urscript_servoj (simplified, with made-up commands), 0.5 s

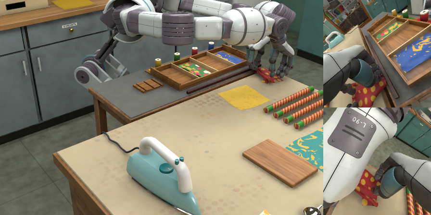R joints -34 131 69 99 101 -56 3, 790 -188 33, -13 -11 -98, 71 68 -17, 20, tips 21 38 153, 30 78 154, 6 78 154. L joints 113 15 -66 84 108 -91 -61, 688 -139 34, -1 -1 -100, 65 76 -1, 0, tips 22 -51 152, 30 -68 154, 6 -63 152. Torso joints 272. Base. Camera 762 -1879 808, -25 82 -51, 96 29 0
right: servoj([-0.5867, 2.2874, 1.2030, 1.7208, 1.7624, -0.9689, 0.0577])
right: rq_move(212)
right: set_thumb([0.021, 0.038, 0.153])
right: set_index([0.030, 0.078, 0.154])
right: set_middle([0.006, 0.078, 0.154])
left: servoj([1.9789, 0.2544, -1.1576, 1.4580, 1.8901, -1.5893, -1.0579])
left: rq_move(255)
left: set_thumb([0.022, -0.051, 0.152])
left: set_index([0.030, -0.068, 0.154])
left: set_middle([0.006, -0.063, 0.152])
set_torso([0.272])
set_base([0.000, 0.000, 0.0000])

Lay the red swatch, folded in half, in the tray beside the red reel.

right: servoj([-0.5865, 2.2923, 1.2035, 1.7191, 1.7564, -0.9763, 0.0671])
right: rq_move(213)
right: set_thumb([0.021, 0.037, 0.153])
left: servoj([1.9832, 0.2557, -1.1581, 1.4589, 1.8935, -1.5889, -1.0572])
left: set_thumb([0.024, -0.069, 0.145])
left: set_index([0.029, -0.053, 0.148])
left: set_middle([0.007, -0.061, 0.151])
set_torso([0.271])
set_base([0.000, 0.000, -0.0002])
